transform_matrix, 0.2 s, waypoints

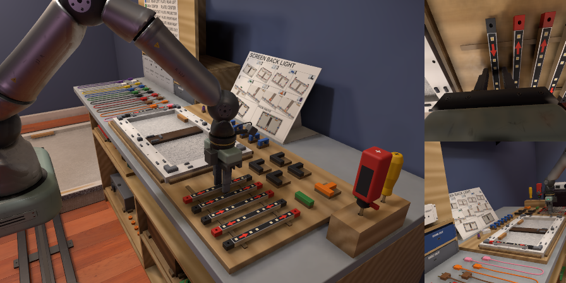R 519 -266 37, 0 0 -100, 0 -100 0, 30. Camera 133 -839 502, 47 76 -44, 85 -53 0
matrix: 1.000 0.004 -0.003 0.519 0.004 -1.000 -0.004 -0.266 -0.003 0.004 -1.000 0.037; gripper: 0.030

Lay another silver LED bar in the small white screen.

matrix: 1.000 -0.002 0.001 0.519 -0.002 -1.000 -0.001 -0.266 0.001 0.001 -1.000 0.037; gripper: 0.000
